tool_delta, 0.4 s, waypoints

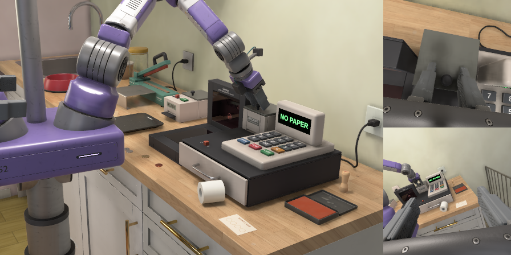R -299 227 812, 89 7 46, 44 18 -88, 94. L 217 421 1466, 48 82 31, 55 0 -84, 36. Camera 606, 1 33 95, 100 -2 0

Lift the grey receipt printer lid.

L500499499500500500464
